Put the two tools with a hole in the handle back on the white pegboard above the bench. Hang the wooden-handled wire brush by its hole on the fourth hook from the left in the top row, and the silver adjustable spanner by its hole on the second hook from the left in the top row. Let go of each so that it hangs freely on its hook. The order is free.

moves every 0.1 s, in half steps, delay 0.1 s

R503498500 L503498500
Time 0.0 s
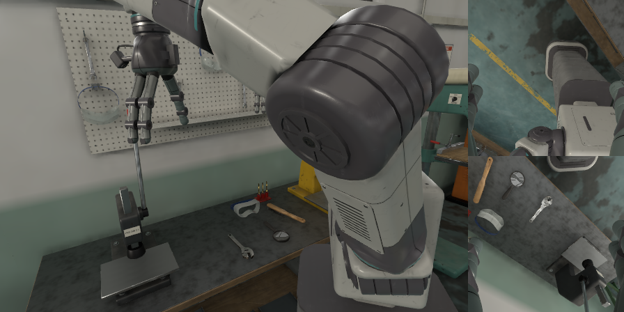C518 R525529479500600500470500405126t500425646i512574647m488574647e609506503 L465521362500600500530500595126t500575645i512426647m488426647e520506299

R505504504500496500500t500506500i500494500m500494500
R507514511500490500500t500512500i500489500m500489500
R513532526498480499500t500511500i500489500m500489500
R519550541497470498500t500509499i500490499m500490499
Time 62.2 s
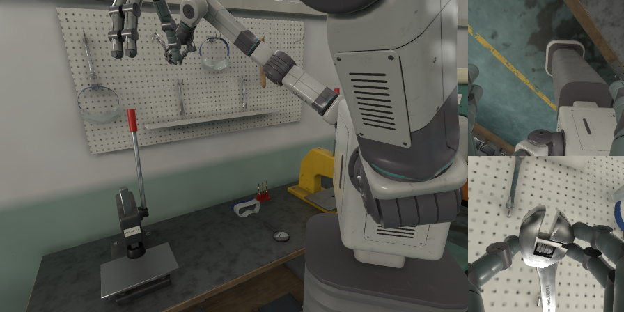C518 R437482539451561563429514431046t500467645i512532646m488527646e544499504 L465489362500600500530500595126t500575645i512426647m488426647e521474300

R479530519521506519500
R476528517519508521500
R475524516519508521500
R473522515518508519500
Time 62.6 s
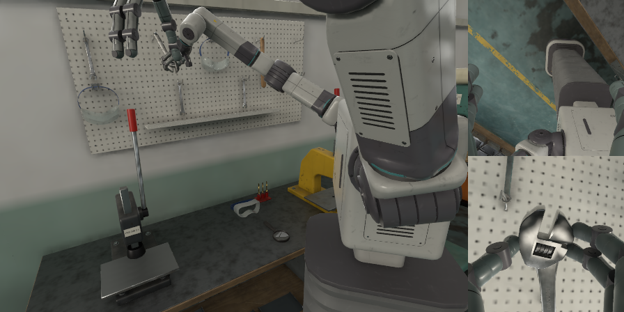C518 R431489543447544573424514437046t500466645i512532646m488526646e546506511 L465489362500600500530500595126t500575645i512426647m488426647e521474300

R472520516517510521500
R469520524518512522500
R462526539518510522500t500531490i500477494m500475491
R456532552517510521500t500532489m500478493
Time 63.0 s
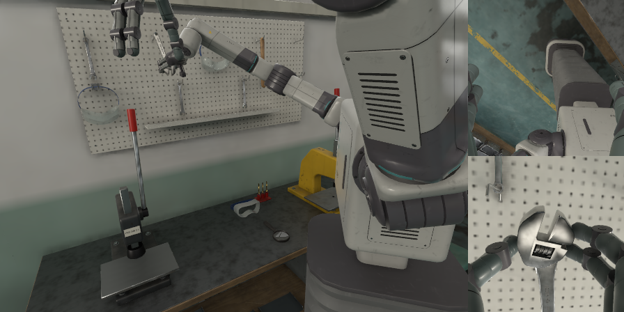C518 R427490543447525581418509444045t500466645i512532645m488524645e544510511 L467489360500600501530500595126t500575645i512426647m488426647e521474300

R453536560516510518500e478512485
R455532551516508518500t500526490i500481495m500479494e479502478 L492500517
R468512534515506520500t500511497i500487498m500487497e479496475
R485500516512506514500t500507500i500489499m500488498e480496471
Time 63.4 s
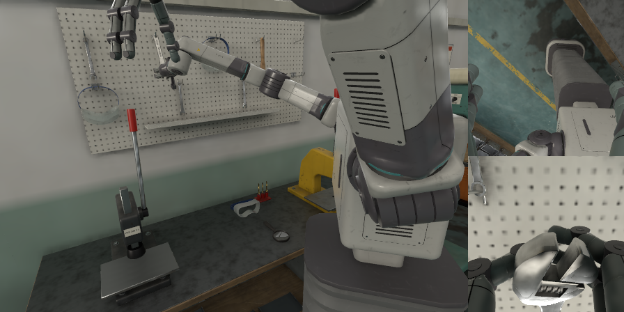C518 R416498556450509586414504450000t500497635i512507640m488504640e539511508 L463490364501600499530500595126t500575645i512426647m488426647e521475300

R496490505507504511500t500507499i500491498m500488497e475498473 L517492485
R500490500t500510497i500491497m500487495e479500475 L513496487
R498498506500502503500i500491497m500488495e480502477
Rt500506499i500495499m500492498
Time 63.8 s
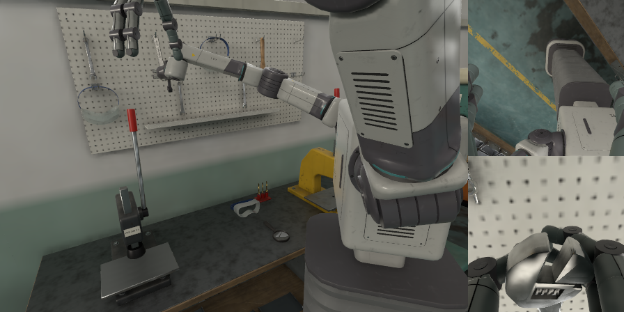C518 R415496556452503587412501452000t500498638i512504642m488501642e537510504 L466489361500600500530500595126t500575645i512426647m488426647e522474299

Rt500500501i500498500m500495499
Rt500500501i500498500m500496499 L498498506
R504498501t500502500m500494498
Rt500502500i500498500m500495499
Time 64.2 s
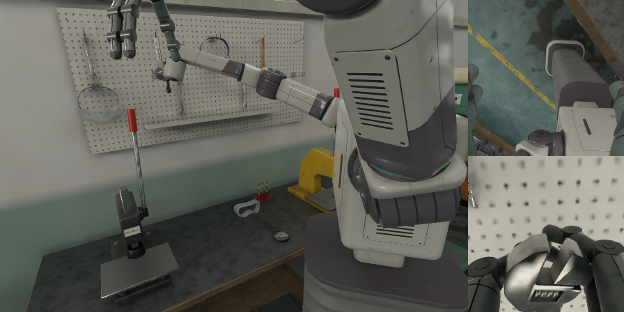C518 R413497558452504588412501452000t500496641i512504643m488502644e536510503 L464490363500600500530500595126t500575645i512426647m488426647e521474300

Rt500492502i500508502m500506501
Rt500473505i500526504m500520503
R504496498t500463505i500534503m500535503
Rt500467502i500530501m500530502
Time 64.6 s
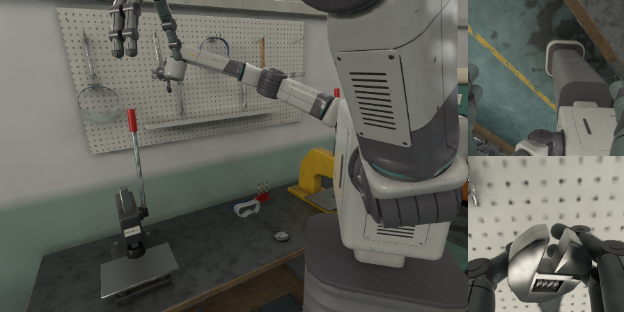C518 R414496557452504588412501452031t500474646i512525647m488519647e536510503 L465489362500600500530500595126t500575645i512426647m488426647e522474300

Ri500519500m500525500
Rm500514499
hold
hold
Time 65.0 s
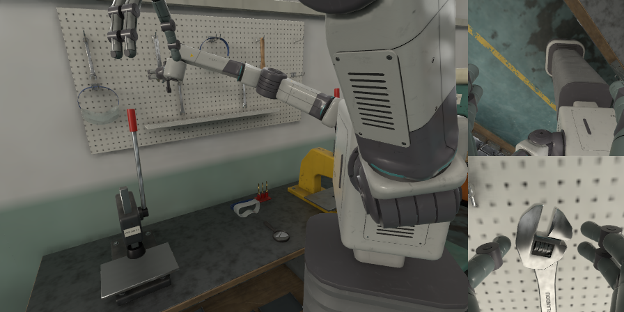C518 R414497558452504588412501452070t500455645i512543647m488542647e536510503 L465489362500600500530500595126t500575645i512426647m488426647e521474300

hold
hold
hold
hold
hold
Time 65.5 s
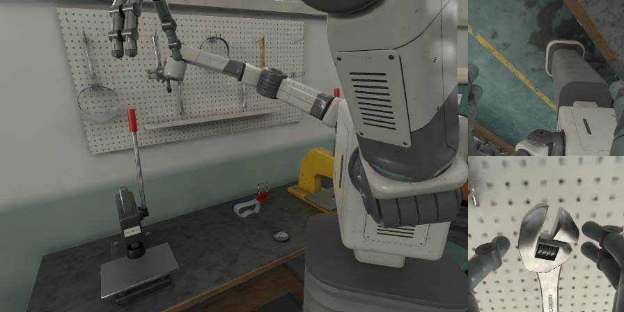C518 R414497558452504588412501452072t500455645i512544647m488544647e536510503 L465489362500600500530500595126t500575645i512426647m488426647e521474300

hold
R509498492
R515500481
R522502466
R530504452
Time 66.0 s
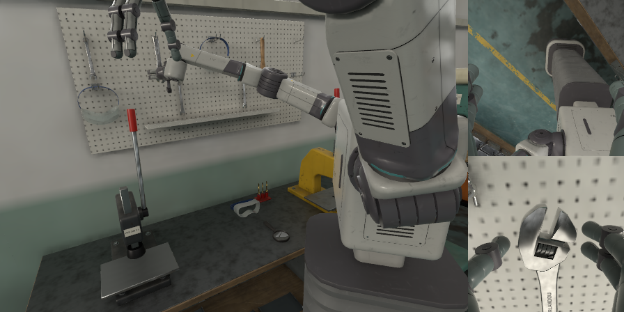C518 R415497556452504588412501452072t500455645i512544647m488544647e537510504 L465489362500600500530500595126t500575645i512426647m488426647e521474300

R535508436
R541510428
R544518422
R543524419
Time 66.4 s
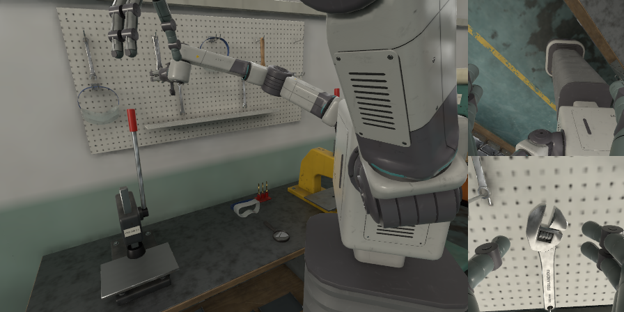C518 R421499544452504587413501452072t500454645i512544647m488544647e543508510 L465489362500600500530500595126t500575645i512426647m488426647e521474300

R541526425
R537524435e506492499
R528520451
R518512468
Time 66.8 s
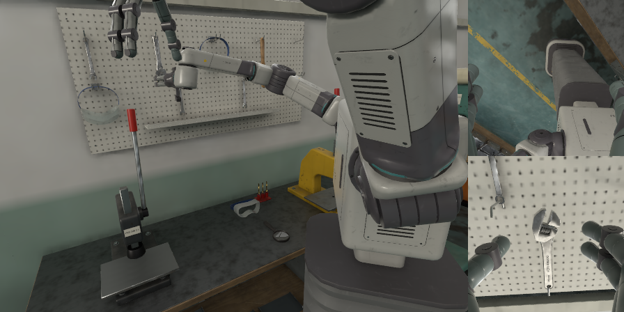C518 R429505528452504587413501451072t500454645i512544647m488544647e546507512 L465489362500600500530500595126t500575645i512426647m488426647e521474300

hold
R505498497
hold
L504498501
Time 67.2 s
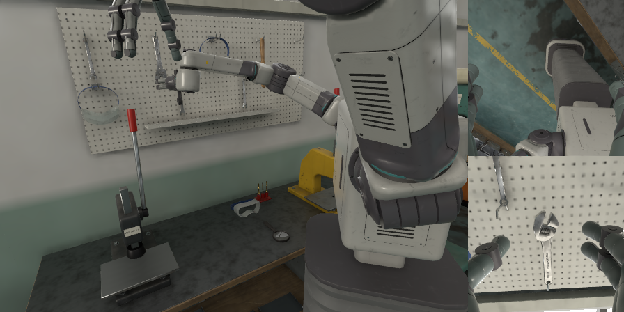C518 R431507524452504588412501452072t500454645i512544647m488544647e546507512 L465489362500600500530500595126t500575645i512426647m488426647e521475300

hold
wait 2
R502496501
hold
hold
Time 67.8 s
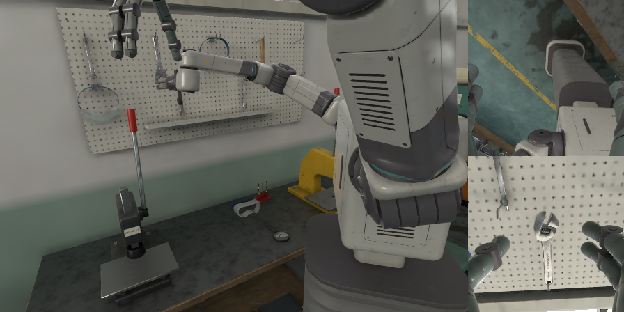C518 R431507524452504588412501452072t500454645i512544647m488544647e546507512 L465489362500600500530500595126t500575645i512426647m488426647e521475300

hold
hold
hold
hold
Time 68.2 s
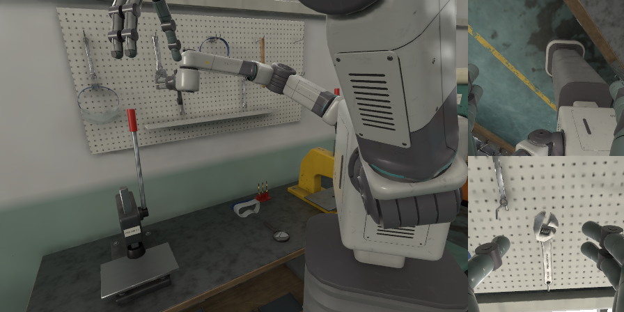C518 R431507524452504588412501452072t500454645i512544647m488544647e546507512 L465489362500600500530500595126t500575645i512426647m488426647e521475300

hold
hold
hold
hold
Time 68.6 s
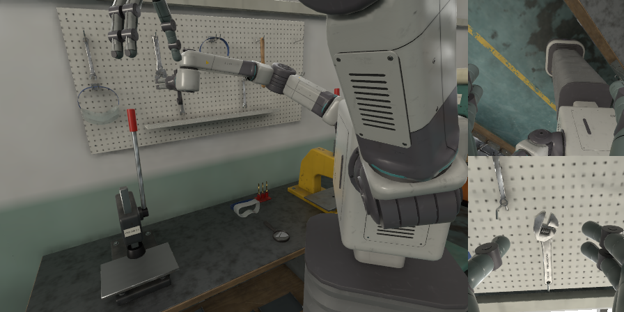C518 R431507524452504588412501452072t500454645i512544647m488544647e546507512 L465489362500600500530500595126t500575645i512426647m488426647e521475300

done
